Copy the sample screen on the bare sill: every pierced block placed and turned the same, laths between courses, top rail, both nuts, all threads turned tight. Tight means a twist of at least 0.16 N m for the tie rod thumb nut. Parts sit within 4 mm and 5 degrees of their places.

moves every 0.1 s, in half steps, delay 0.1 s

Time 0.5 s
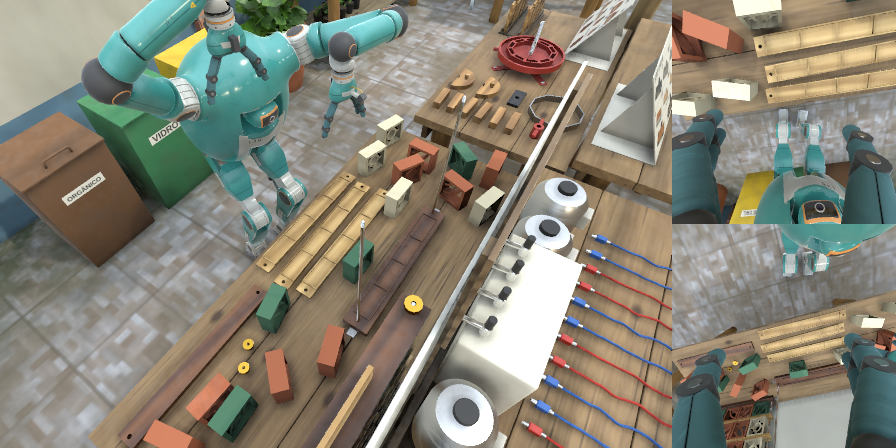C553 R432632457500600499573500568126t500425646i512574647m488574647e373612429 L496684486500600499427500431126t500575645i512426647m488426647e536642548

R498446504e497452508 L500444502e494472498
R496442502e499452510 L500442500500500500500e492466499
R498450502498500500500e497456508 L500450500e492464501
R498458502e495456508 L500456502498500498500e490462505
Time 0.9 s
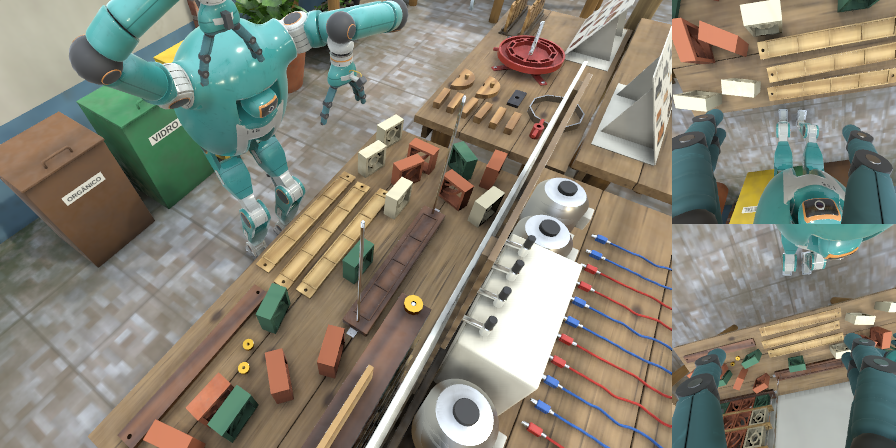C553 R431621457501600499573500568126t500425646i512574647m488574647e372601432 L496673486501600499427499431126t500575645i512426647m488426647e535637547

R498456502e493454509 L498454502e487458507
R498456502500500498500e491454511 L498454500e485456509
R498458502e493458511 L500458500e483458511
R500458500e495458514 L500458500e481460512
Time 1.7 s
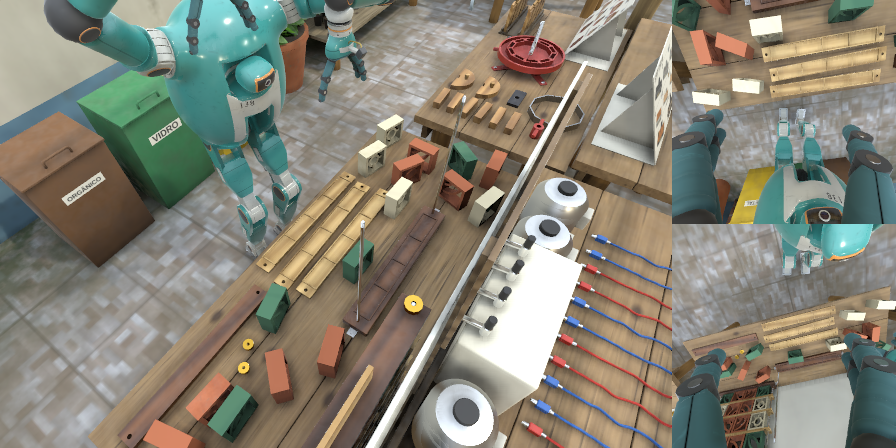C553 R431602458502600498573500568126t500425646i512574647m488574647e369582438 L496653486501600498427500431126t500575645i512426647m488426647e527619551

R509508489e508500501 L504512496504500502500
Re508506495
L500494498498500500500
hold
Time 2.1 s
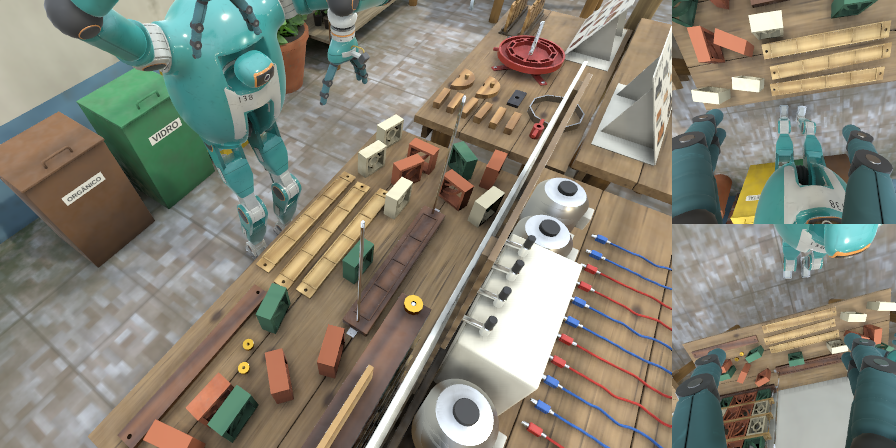C553 R433603456499600500573500568126t500425646i512574647m488574647e370581439 L497656485499600501427500431126t500575645i512426647m488426647e525619552

hold
R500498502
R504504496498502500500
R507510491496504498500
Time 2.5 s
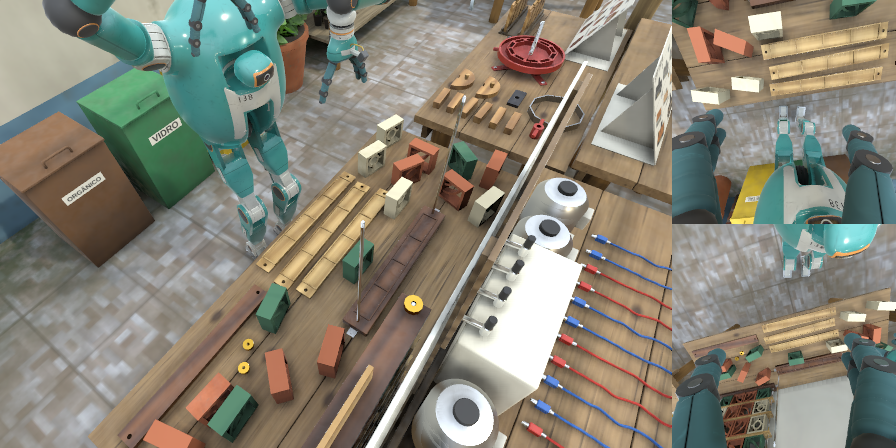C553 R432603456500600500573500568126t500425646i512574647m488574647e369580439 L496655486499600500427500431126t500575645i512426647m488426647e525619552

R511516485494508496500
R516522477495510494500
R520530472493512493500
R525538464489514491500
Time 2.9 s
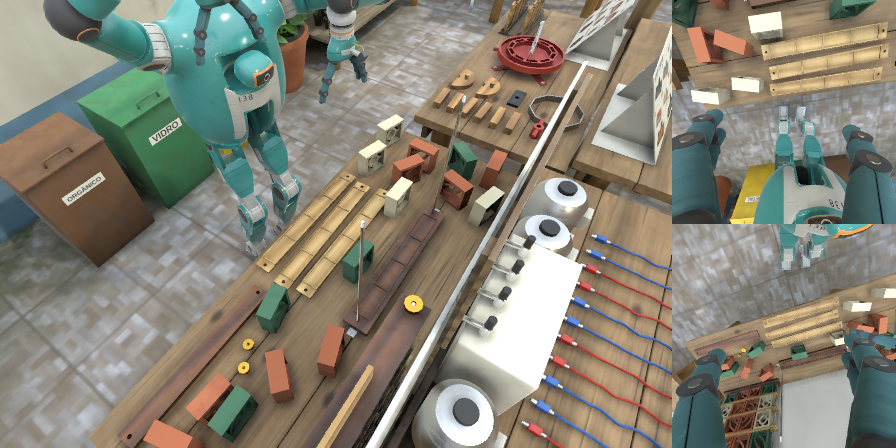C553 R435607452503600496577500563126t500425646i512574647m488574647e369582438 L496655486500600500427500431126t500575645i512426647m488426647e525618552

R528542458485514489500
R528548452483516487500
R531554446483516487500
R533560441481516484500 L500498500
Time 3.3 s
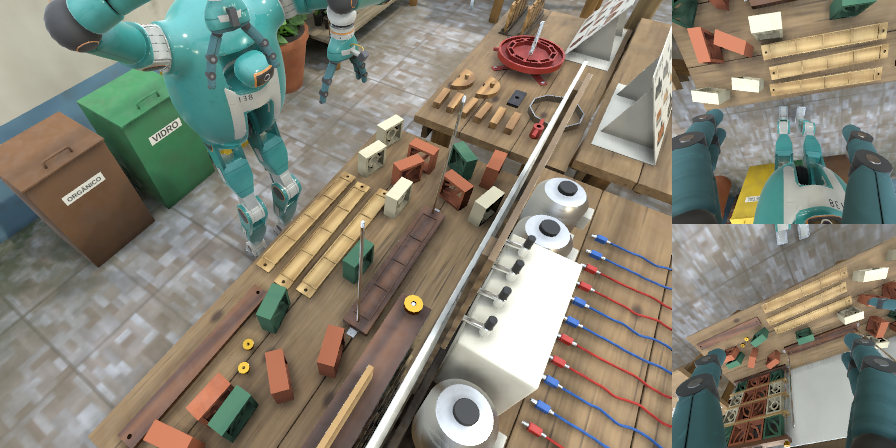C553 R442617442510598484584500554126t500425646i512574647m488574647e368585435 L496655486500600500427499431126t500575645i512426647m488426647e525618552

R533562439479514482500
R531566438478510480500e485524485
R531570438478508478500e483522487
R531572442476504478500
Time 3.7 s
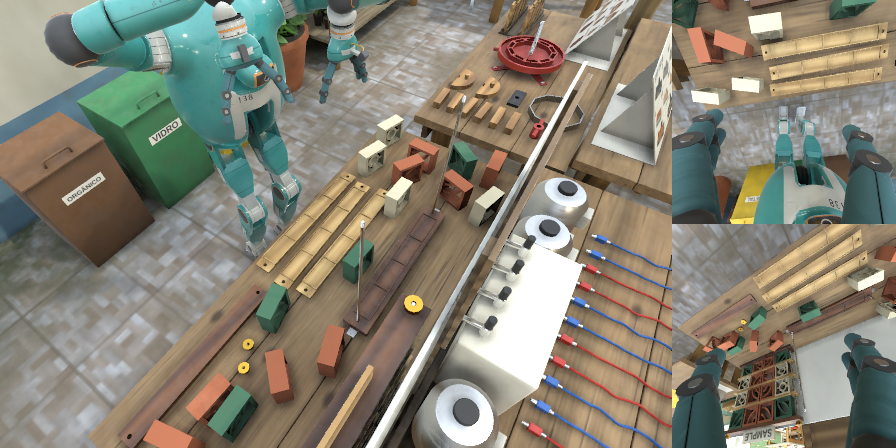C553 R449631428520593468589496546126t500425646i512574647m488574647e367591431 L496655486500600500427499431126t500575645i512426647m488426647e525618552

R530572448478498478500
R528574458478494476500
R527576470480490474500e477534484
R525576486484484471500e473536486
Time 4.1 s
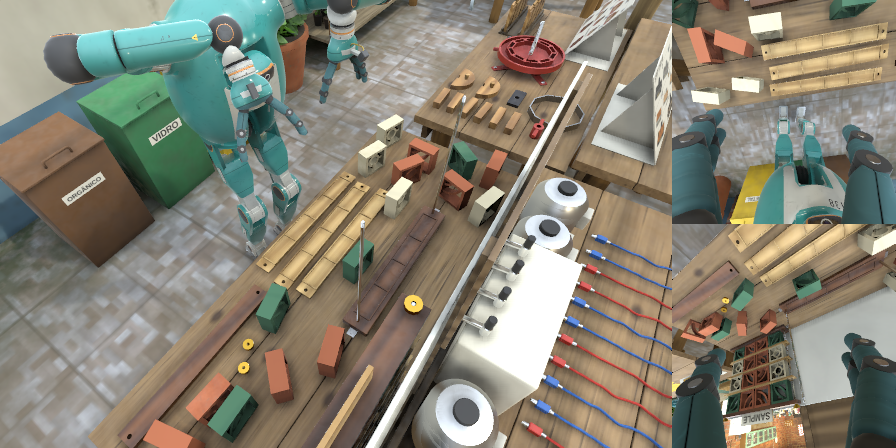C553 R455645419533583456588490547126t500425646i512574647m488574647e363598427 L496655486500600500427499431126t500575645i512426647m488426647e525618552

R526570504491478469500e469538485
R524566520499474466500e465540487
R521554536507472460500e459538490
R516536548516472457500e452532496
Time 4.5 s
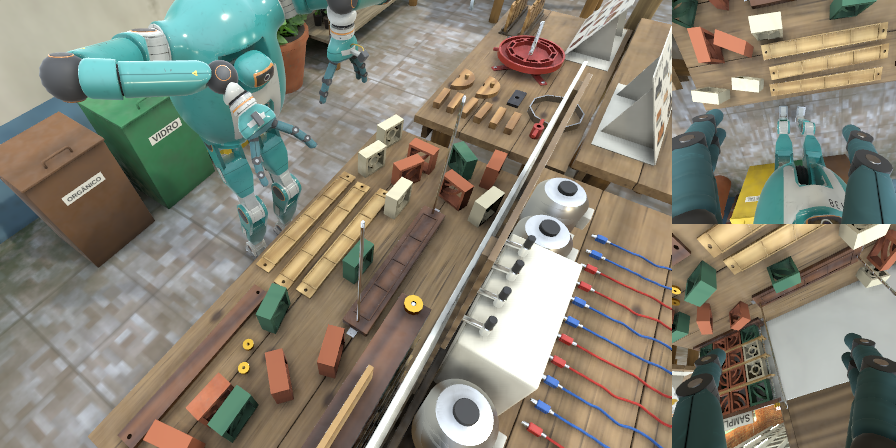C553 R463661419560568459573472562126t500425646i512574647m488574647e358606424 L496655486499600500427499431126t500575645i512426647m488426647e525619552

R511524559521470460500e452532498
R510504569525468460500e456528500
R509488579525462462500e462524501
R509474589521454464500e470520501
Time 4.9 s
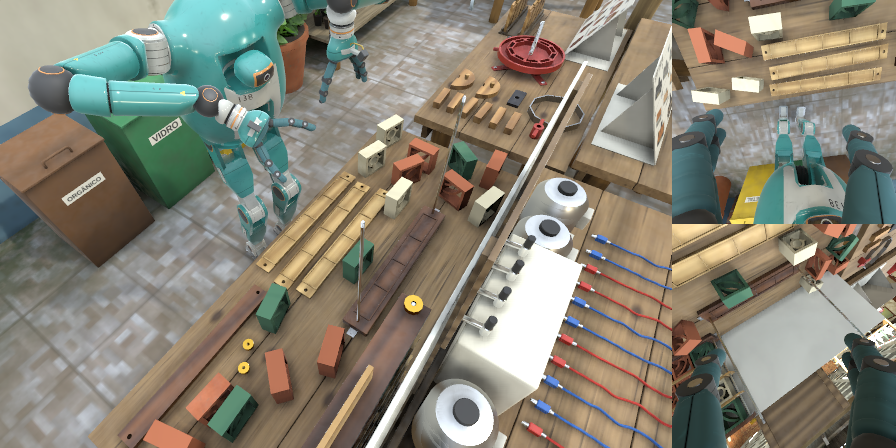C553 R466665431583553481550447568126t500425646i512574647m488574647e348613424 L496654486500600500427499431126t500575645i512426647m488426647e525618552

R506458597515448467500e482516502
R499456602508444473500e488514499
R488468599502442482500
R474482594497440490500
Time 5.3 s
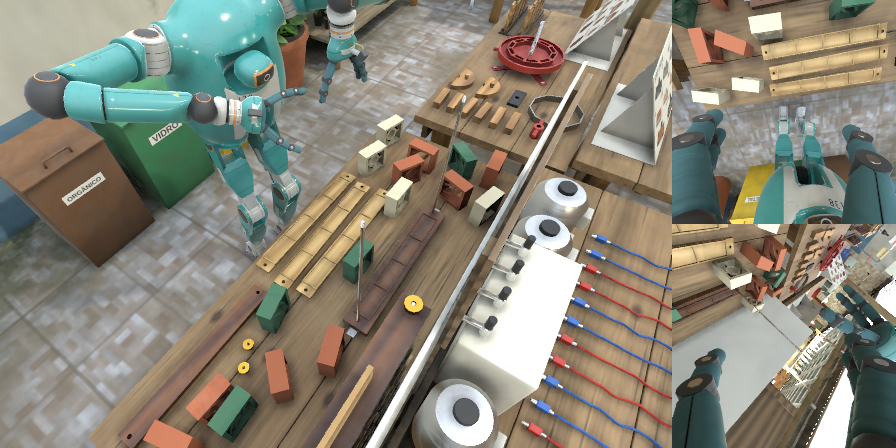C553 R467656455592531524504431572126t500425646i512574647m488574647e344616424 L496655486500600500427499431126t500575645i512426647m488426647e525618552

R461494585492442495500e492516497
R448516574490446505500e494518498
R439536557485450515500e496516498
R434548541480454520500e496514498
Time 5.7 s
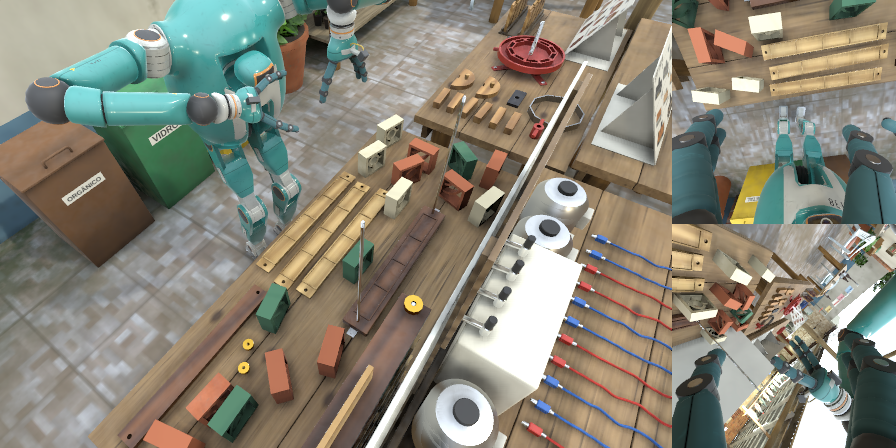C553 R457657474575534557475435572126t500425646i512574647m488574647e343619423 L496655486500600500427500431126t500575645i512426647m488426647e525618552

R432558522474458524500e498512498
R431564504472466528500e498508500
R435566486467472531500e498510498
R436566473465478533500e500508498
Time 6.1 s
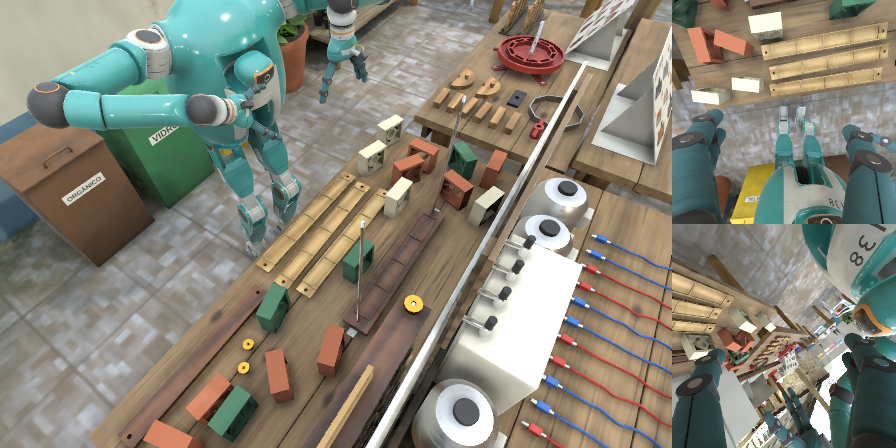C553 R444669478552554566466442574126t500425646i512574647m488574647e342622423 L496655486500600500427500431126t500575645i512426647m488426647e525619552

R441564459463486533500e500508498
R446556445461490531500e498508500
R451548440461494529500e500508500
R455542436464500527500e500506500
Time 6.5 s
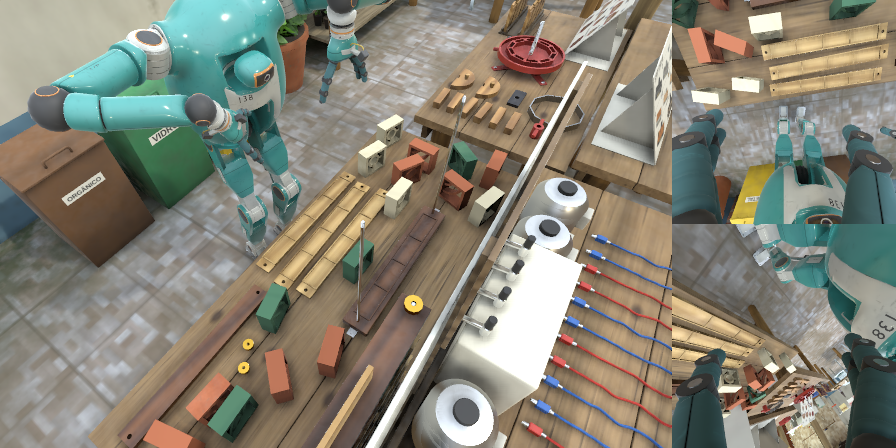C553 R429684467527582550469458585126t500425646i512574647m488574647e341624423 L496654486500600500427499431126t500575645i512426647m488426647e525618552

R459536434464504527500e500506498
R464526433466506523500e500504500
R469518437468506519500e500506500
R473514442470508518500e500506498
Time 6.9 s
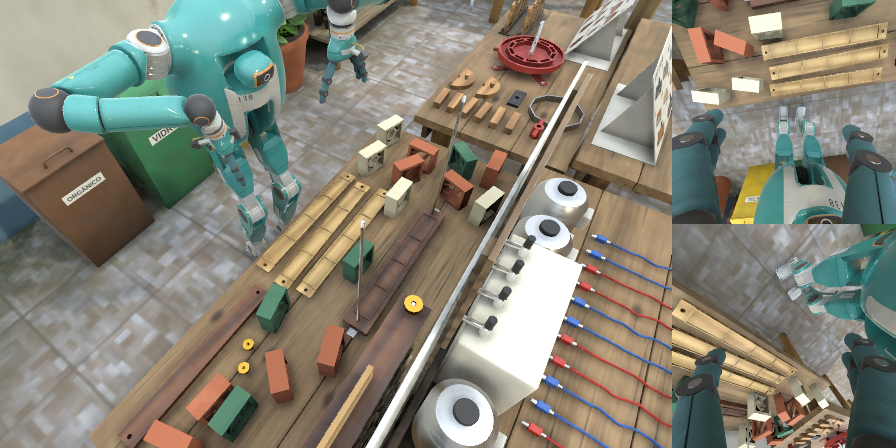C553 R420692453512596527478476595126t500425646i512574647m488574647e340625423 L496655486500600500427500431126t500575645i512426647m488426647e525618552

R476510448473508514500e500504500
R480506454475508512500e500504500
R483500462479508510500e500502500
R486502471485506509500e502504498
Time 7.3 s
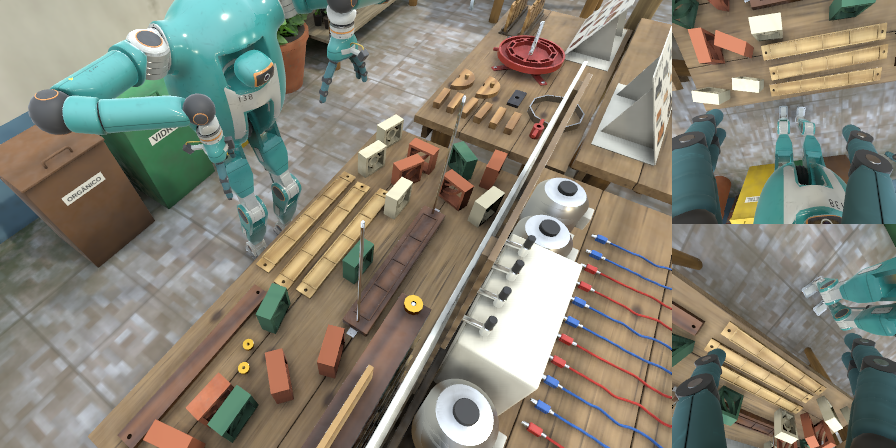C553 R415694441503600508486493599126t500425646i512574647m488574647e340626423 L496654486500600500427499431126t500575645i512426647m488426647e525618552

R492502477490504505500e500502498
R495500486492502501500
hold
hold
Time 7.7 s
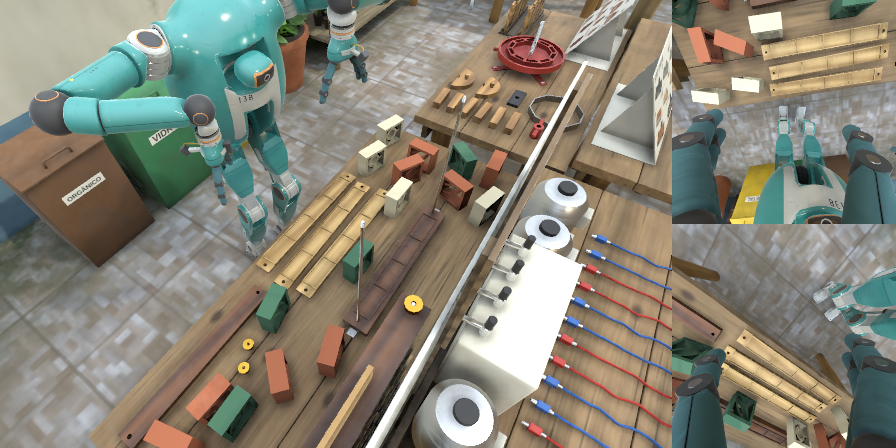C553 R413694437500600500488500599126t500425646i512574647m488574647e340626423 L496655486500600500427500431126t500575645i512426647m488426647e525619552

R500500500
hold
R500500500
B501499501
B502497502
B504493504
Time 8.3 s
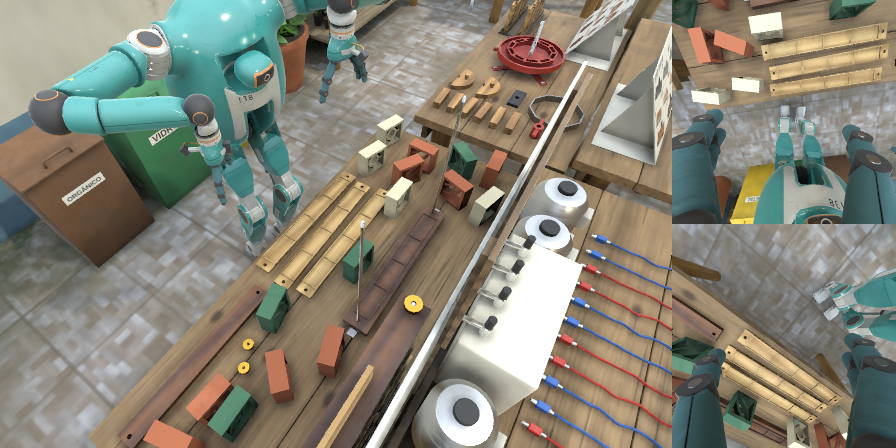C553 R413694437501600500488500599126t500425646i512574647m488574647e340626423 L496655486500600500427499431126t500575645i512426647m488426647e525618552

B507489507
B510486509
B512483511
B514479513
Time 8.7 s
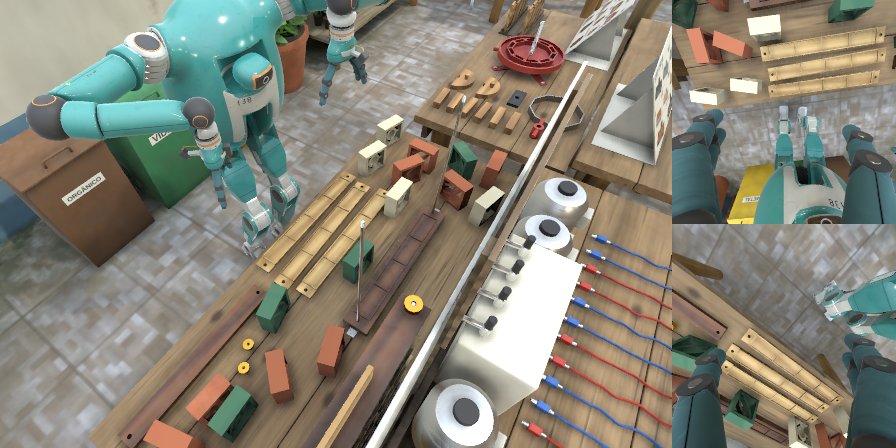C553 R414694432501600500486500599126t500425646i512574647m488574647e341626417 L496655483500600500429499430126t500575645i512426647m488426647e524618549

B516476515
B518474517
B520472519
B522469520
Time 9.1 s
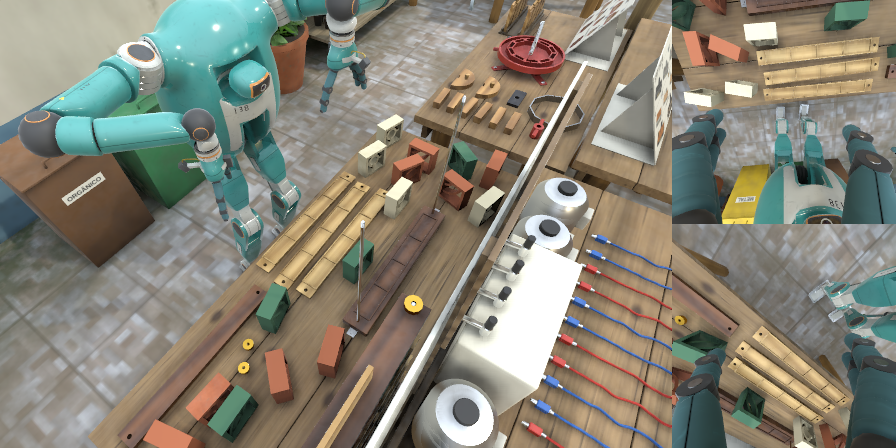C553 R416694421501600500482500598126t500425646i512574647m488574647e344626403 L496655475500600500432499427126t500575645i512426647m488426647e521618543

B523467521
B524466523
B525464524
B526463524
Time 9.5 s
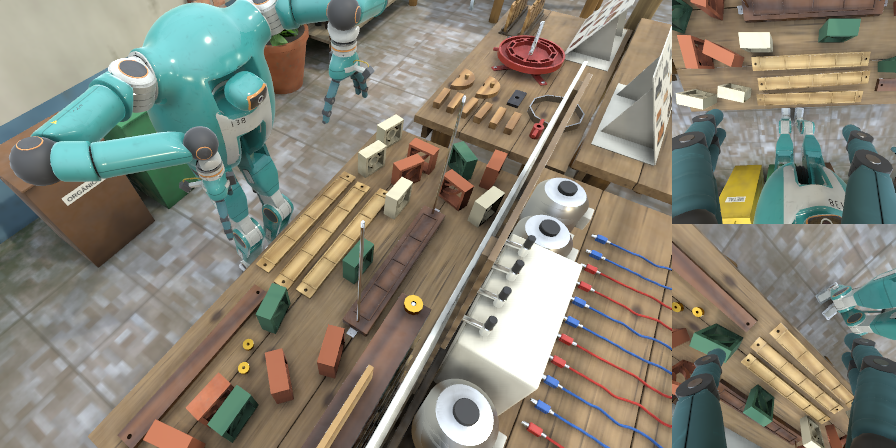C553 R420694407500600500477500597126t500425646i512574647m488574647e350626382 L497655466500600500436499423126t500575645i512426647m488426647e518618534

B526462524
B527462525
B527461526
B527461526
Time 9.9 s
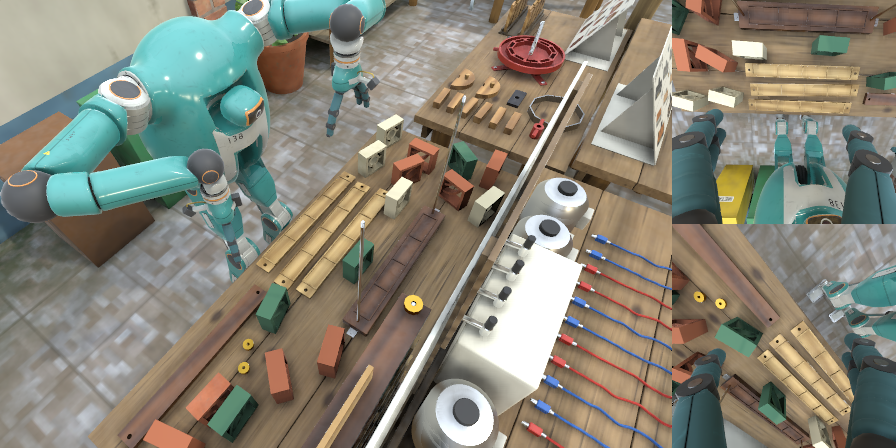C553 R426694390500600500470500595126t500425646i512574647m488574647e358626359 L499655454500600500442499419126t500575645i512426647m488426647e514618523

B527461525
B527462525
B526464524
B524465523
